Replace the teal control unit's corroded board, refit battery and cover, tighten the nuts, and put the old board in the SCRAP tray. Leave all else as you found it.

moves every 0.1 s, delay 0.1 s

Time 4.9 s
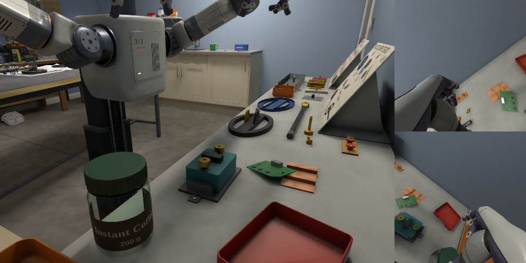C521 R476488371501600500588500452072t515488623i515605624m506544575r490540566l479539560e376468372 L545485432500600500412500548076t515512623i517395624m505447602r488444607l476434607e546466519

Lm500501490l501504471
Lm500500497r500500494l500499491
Ll500499497
Ll500500499
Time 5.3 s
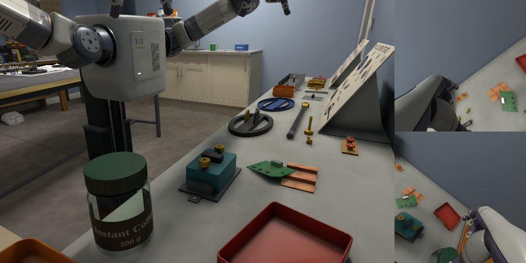C521 R476488371501600500588500452072t515488623i515605624m506544575r490540566l479539560e376468372 L545485432500600500412500548071t515512623i515396624m506456575r490459567l478461561e546466519

Ll501500499
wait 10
R501500502503501498500
R503501506507502496500e498503500
R506502510513503494500e496505500
R508501515518505491500e495507500
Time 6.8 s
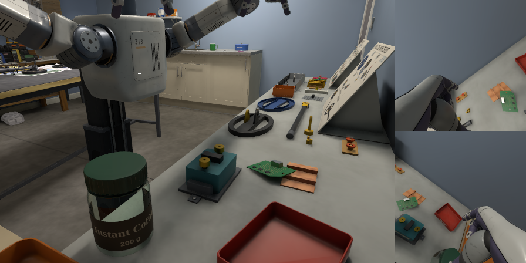C521 R476488372503600504587499451072t515488623i515605624m506544575r490540566l479539560e376469372 L545485432500600500412500548071t515512623i515396624m506456575r490460566l479461560e546467519

R510499519524507489500e493511498
R512496523529508487500e492513498
R514492525536510486500e492516497
R515486526542511485500e492519496
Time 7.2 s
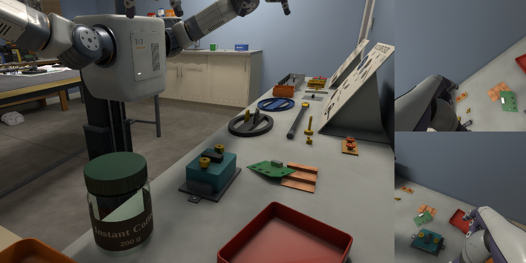C521 R481488380519593532583503444072t515488623i515605624m506544575r490540566l479539560e373472372 L545484432500600500412500548071t515512623i515396624m506456575r490460566l479461560e546467519

R516479525548512485500e492521495
R516472522554513486500e493522495
R515465516560514488500e494525494
R514459507566513490500e497526493
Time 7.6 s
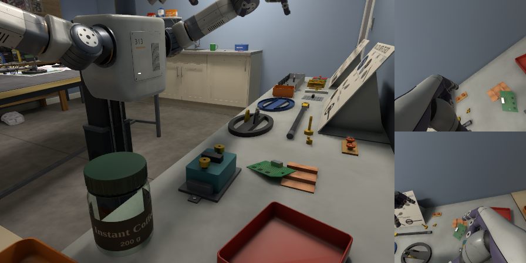C521 R488478392544551574576523439072t515488623i515605624m506544575r490540566l479539560e370480370 L545485432500600500412500548071t515512623i515396624m506456575r490460566l479461560e546466519

R513456497572512492500e500527492
R512458485576511496500e500527492
R512464473580508499500e504527491
R514473462582506502500e508525490
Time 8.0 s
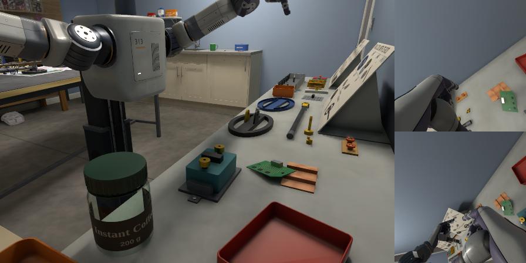C521 R494459391559469574573560467072t515488623i515605624m506544575r490540566l479539560e370490368 L545485432500600500412500548071t515512623i515396624m506456575r490460566l479461560e546466519

R517487455584503504500e512523489
R520504452585501507500e513521489
R523522453586500510500
R526538460584500512500
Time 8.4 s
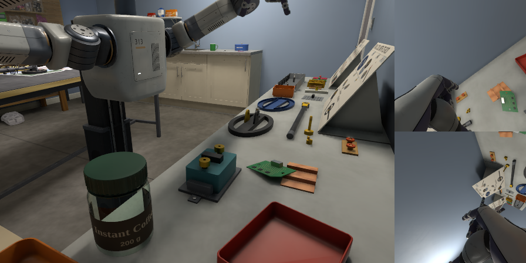C521 R500451372563422501571559538072t515488623i515605624m506544575r490540566l479539560e374499364 L545484432500600500412500548071t515512623i515396624m506456575r490460566l479461560e546466519

R527553470582500514500
R527564482579501516500
R523573494576502518500
R518577507570504520500e521504491 Le500501500
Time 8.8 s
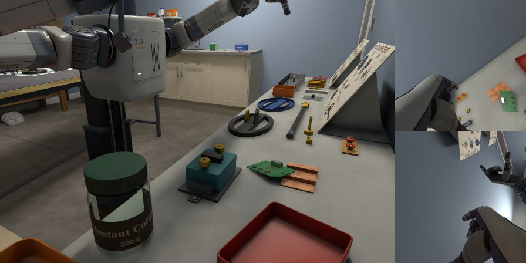C521 R510471356572473436567499575072t515488623i515605624m506544575r490540566l479539560e381504359 L545485432500600500412500548071t515512623i515396624m506456575r490460566l479461560e546467519

R511576517564507522500e520501492
R504575526561509525500e521496492 Le500500500
R497575532557511527500e520496494
R490562531546513526500e517494495 Le500501500
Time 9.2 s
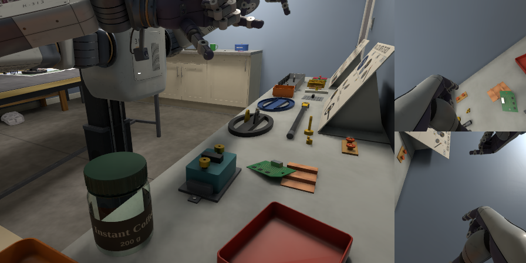C521 R515504362563551442578460548072t515488623i515605624m506544575r490540566l479539560e388505356 L545484432500600500412500548071t515512623i515396624m506456575r490460566l479461560e546466519

R485555531539514526500e517492496
R481546529532514524500e515492497
R479538527526514522500e512494497
R479531523521513520500e511494498
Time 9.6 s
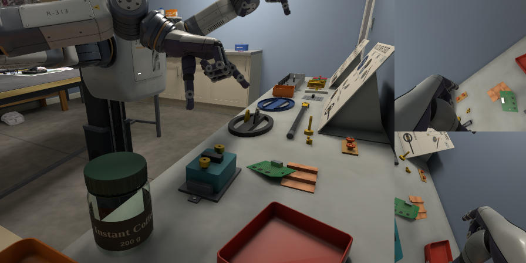C521 R509528375531591474595471511072t515488623i515605624m506544575r490540566l479539560e394502354 L545485432500600500412500548071t515512623i515396624m506456575r490460566l479461560e546467519

R481524518516511518500e509493498
R484517514512509515500e507494498
R488512510508506511500e506495499
R492507506505504507500
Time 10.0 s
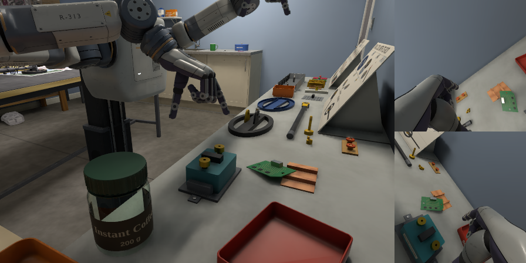C521 R501538384506600495599493491072t515488623i515605624m506544575r490540566l479539560e398500353 L545485432500600500412500548071t515512623i515396624m506456575r490460566l479461560e546467519

R496503503
hold
R500500500500500500500
hold
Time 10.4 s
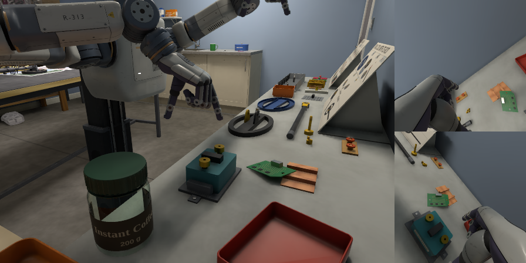C521 R498540386500600500599500487072t515488623i515605624m506544575r490540566l479539560e399499353 L545485432500600500412500548071t515512623i515396624m506456575r490460566l479461560e546467519

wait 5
L500502501500494500500t500496501i500504501e496493501
L500506503500487500500t500488501i500512501e491484502
L499511506500475500500t500487501i500512500e482470501
L499516509500464500500t500487500i500509499e472460496
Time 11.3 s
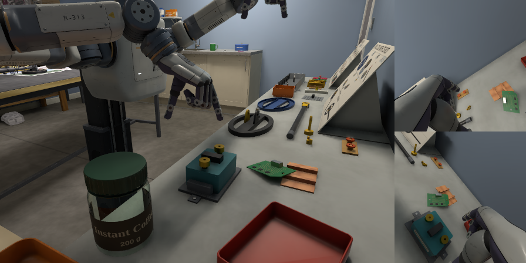C521 R498540386500600500599500487072t515488623i515605624m506544575r490540566l479539560e399500353 L545486433500600500407500538058t515504624i515406626m506456575r490460566l479461560e545464519

L500520511500453500500t500488500i500510500e463455487
L500522513500446500500t500487500i500513500e460461477
L501523514500442500500t500487500i500512500e461470469
L501524514501441500500t500489500i500511500e473486466
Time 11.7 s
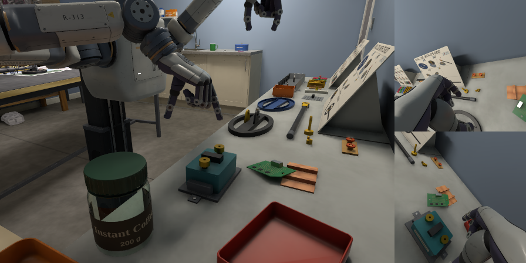C521 R498540386500600500599500487072t515488623i515605624m506544575r490540566l479539560e399500353 L545494438500600500403499475034t515488624i515420626m506456575r490460566l479461560e532449516

L502524514501442500500t500492500i500505500e487502466
L501525514500442500500t500499500i500504500e499512471
L501526514500442500500t500498500e501513476
L501525514501442500500t500495499i500509499m500500499r500500499l500500499e499509480
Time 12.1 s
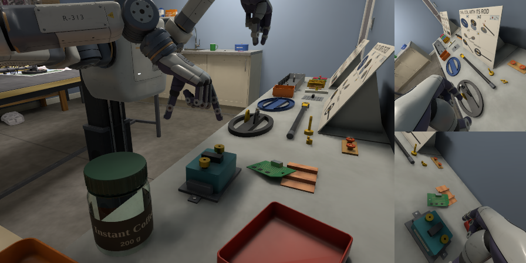C521 R498540386500600500599500487072t515488623i515605624m506544575r490540566l479539560e399500353 L546504443500600499450499413023t515480624i516428626m506456574r490460566l479461560e525447504

L500524514501443500500t500498500i499500500m500501500e501509487
L500524514500442500500
L500525514500442500500e525520511
L502525515500441500500i500499500e537527526
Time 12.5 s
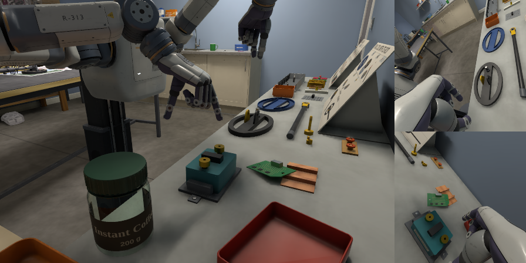C521 R498540385500600500599500487072t515488623i515605624m506544575r490540566l479539560e399500353 L546513448500600500525500403019t515478624i515429626m506457574r490460566l479461559e526451498

L502525516500442500500m500499500r500500501l500500501e541529539
L501525516499442500500e538528548
L499524515499441500500e528519553
L499524514499442501500e518511556
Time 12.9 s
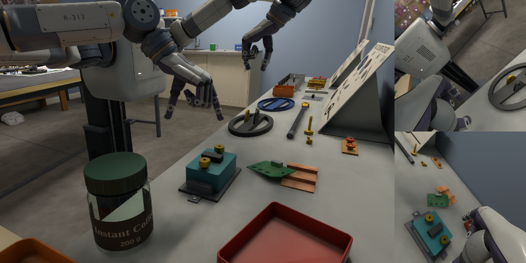C521 R498540386500600500599500487072t515488623i515605624m506544575r490540566l479539560e399500353 L547523454501600500586499449020t515478624i515429626m506456574r490460566l478461560e540461510

L500524514500441500500e513509561
L500524515500441500500e511514568
L500524515499442500500e505514570
L500524515499443500500e499515569
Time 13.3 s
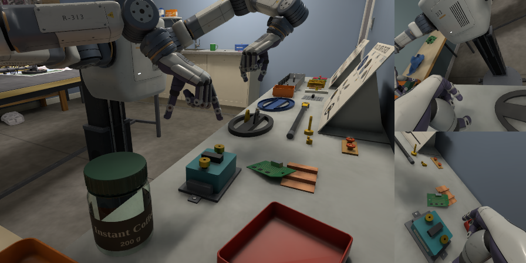C521 R498540385500600500599500487072t515488623i515605624m506544575r490540566l479539560e399500353 L547534460500600501594500535020t515478624i515429626m506456574r490460566l478461560e548467540

L500522513499447499500e494513560
L500518511499454499500e493516551
L500513507499467499500e494513536
L500508504499478500500e495507522
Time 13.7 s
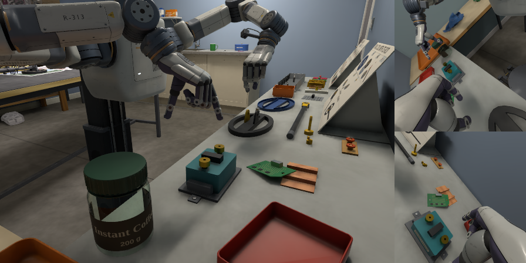C521 R498540386500600500599500487072t515488623i515605624m506544575r490540566l479539560e399500353 L547541465500600500560500580020t515478624i515429626m506456574r490460566l478461560e547471556

L500504502500489500500e497501510
Le499500503
hold
hold
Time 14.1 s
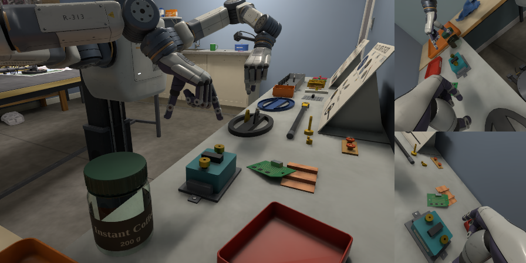C521 R498540386500600500599500487072t515488623i515605624m506544575r490540566l479539560e399500353 L547542465500600500547500588020t515478624i515429626m506456574r490460566l478461560e546473562

hold
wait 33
R501502500500506500500t500503501i500494502
R502505500500513500500t500512502i500483502
R503510501500525500500t500511501
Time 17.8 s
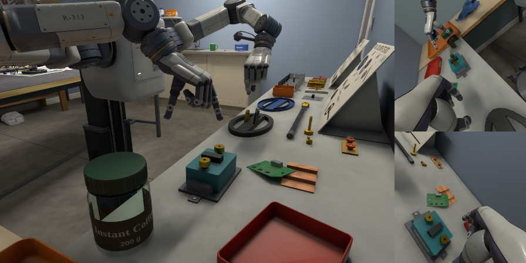C521 R498540385500600500599500485070t515488623i515604624m506544575r490540566l479539560e399500353 L547542465500600500548500588020t515478624i515429626m506456574r490460566l478461560e546473562

R505515500500537500500t500512500i500490500
R507519500500548500500t500509499i500491499e550489496
R508520500500554500500t500511500i500490500e564487499
R508520500500553500500t500513500i500489500
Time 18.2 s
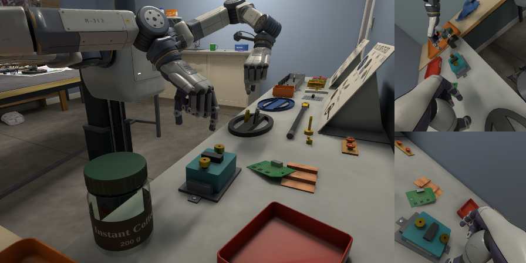C521 R500546385500600500583500444045t515504624i515586626m506544575r490540566l479539560e410498351 L547542465500600500548500588020t515478624i515429626m506456574r490460566l478461560e546473562

R507518500500546500500t500512500i500489500
R505513500499534501500t500510500i500494500
R502508500499523501500t500498500
R500504500500511500500t500509498i501487497m500500498r500500498l500501499
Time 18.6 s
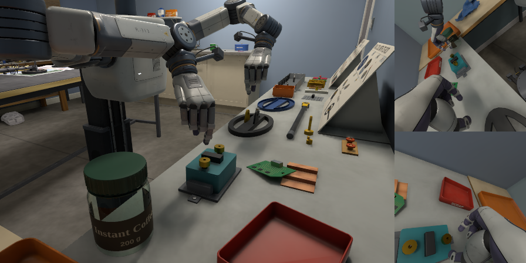C521 R503553385500600500535500406025t515518624i515573626m506543574r490540566l479539560e433496352 L547542465500600500548500588020t515478624i515429626m506456574r490460566l478461560e546473562

R500501500500504500500t500503500i500498500m500501500r499500500
Rt500504500m500500501r500500501
Rt501509499i501493499m500500499r500500499
Rt500501500i500501500m500500501r501500500l500500501
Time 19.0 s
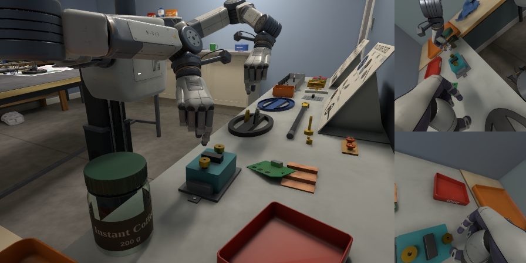C521 R503553385500600500525500403019t515522624i515569625m506544574r490540566l479539559e437496353 L547542465500600500548500588020t515478624i515429626m506456574r490460566l478461560e546473562

R500501499r500500501
R501503499m500500501r500500501
R501506498
R501507498
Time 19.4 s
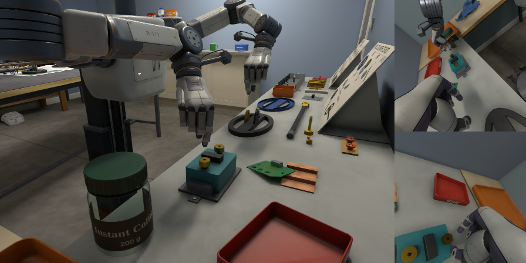C521 R503554385500600500525500403018t515524624i515570625m506544575r490540566l478539560e437497353 L547542465500600500548500588020t515478624i515429626m506456574r490460566l478461560e546473562

R501507498
R501506499
R501506499
R501506499
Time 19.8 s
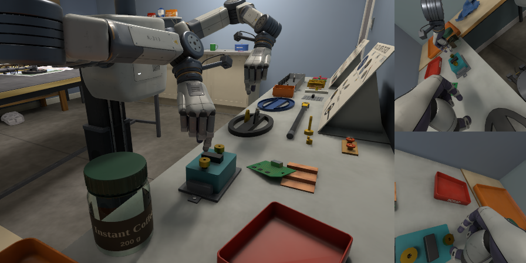C521 R503557384500600500525500403018t515523624i515570625m506544575r490540566l478539560e437498353 L547542465500600500548500588020t515478624i515429626m506456574r490460566l478461560e546473562

R501506498
R501506498e500499500
R501506498
R501506499
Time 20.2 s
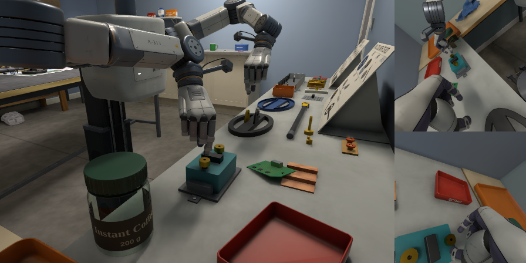C521 R504559384500600500525500403018t515523624i515570625m506544575r490540566l478539560e437499353 L547542465500600500548500588020t515478624i515429626m506456574r490460566l478461560e546473562

R501506499
R501506498
R502506498
R501506499
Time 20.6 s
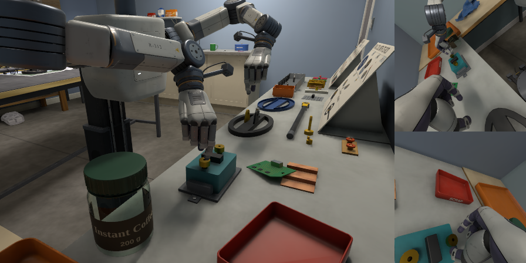C521 R504561383500600500525500403018t515523624i515570625m506544575r490540566l478539560e437499353 L547542465500600500548500588020t515478624i515429626m506456574r490460566l478461560e546473562

R500506500
R500506500
R500506500
R500506500
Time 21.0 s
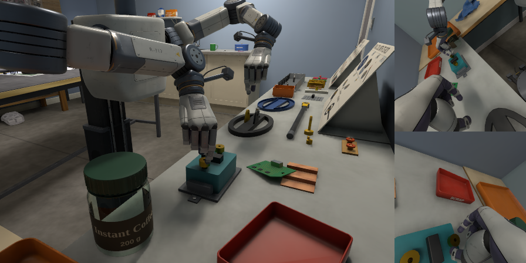C521 R504564383500600500525500403018t515523624i515570625m506544575r490540566l478539560e437500353 L547542465500600500548500588020t515478624i515429626m506456574r490460566l478461560e546473562

R500507500
R500507500
R500506500
R500506500
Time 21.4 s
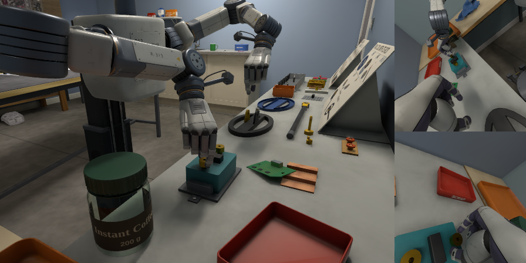C521 R504566383500600500525500403018t515523624i515570625m506544575r490540566l478539560e438502353 L547542465500600500548500588020t515478624i515429626m506456574r490460566l478461560e546473562

R500506500
R500507500
R500507500
R500507500
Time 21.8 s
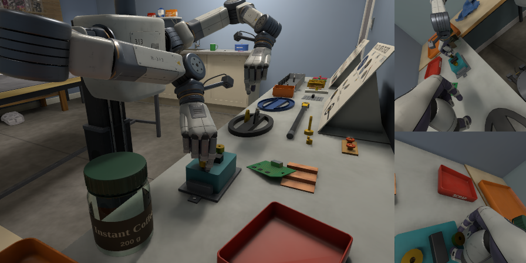C521 R504569383500600500525500403018t515523624i515570625m506544575r490540566l478539560e438503353 L547542465500600500548500588020t515478624i515429626m506456574r490460566l478461560e546473562

R500500500
hold
hold
hold
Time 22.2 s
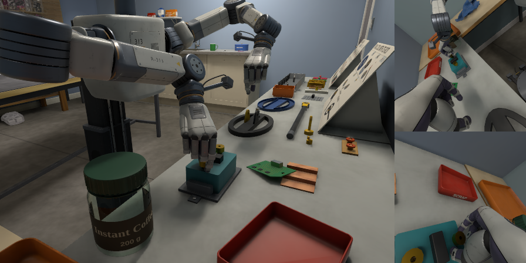C521 R504569383500600500525500403018t515523624i515570625m506543575r490540566l478539560e438503353 L547542465500600500548500588020t515478624i515429626m506456574r490460566l478461560e546473562

hold
Ri499501500
R500499500
R500496500
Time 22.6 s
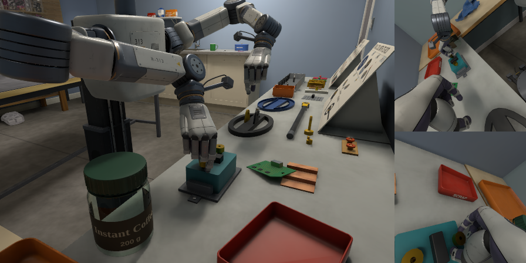C521 R504569383500600500525500403018t515523624i515570625m506543574r490540566l478539560e438503353 L547542465500600500548500588020t515478624i515429626m506456574r490460566l478461560e546473562

R500495500
R500496500
hold
hold
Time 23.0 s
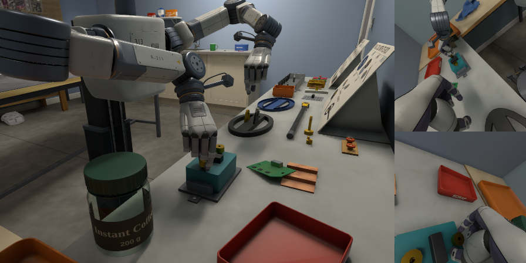C521 R504567383500600500525500403019t515523624i515571625m506543574r490540566l478539560e438503353 L547542465500600500548500588020t515478624i515429626m506456574r490460566l478461560e546473562

R500500500
Rt500503500i500497500
Rt500504500i500495500
Rt500504500
Rt500504500i500495500
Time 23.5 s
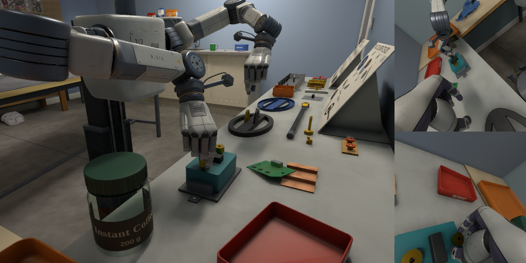C521 R504567383500600500525500403014t515526624i515567625m506543574r490540566l478539560e438503353 L547542465500600500548500588020t515478624i515429626m506456574r490460566l478461560e546473562

Ri501495500
Rt500501499i501497499
Rt500508498i501491497m500500498r500500498l500500498
Rt501515496i502486495m500500497r500500497l501500497
Rt501516495i502484495m500500497r500500497
R500500501501489500500m500500497r500500497l501501497
R500499500501474500500m500500497r500500497
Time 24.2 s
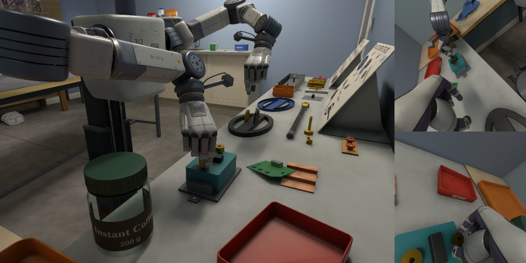C521 R504567383500600500525500403010t515528624i515564625m506544572r490540564l479539557e438503353 L547542465500600500548500588020t515478624i515429626m506456574r490460566l478461560e546473562

R499499500500458500500t502515496m500500497r500500497l500500498e455497492
R499499500500448499500m500500497r500500497l500500498
R499499500500443499500
R499500500501442499500m500500497r500501497l500501498e444500501
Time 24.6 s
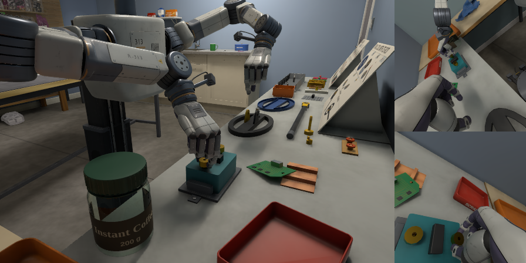C521 R504567383499600500567501426010t516529624i515565625m506544568r490540560l479540554e423502350 L547542465500600500548500588020t515478624i515429626m506456574r490460566l478461560e546473562

R499500500501447499500
R500500500501453499500m500500497l500501498
R500500500500458500500m500501498r499501499
R500500500500460500500
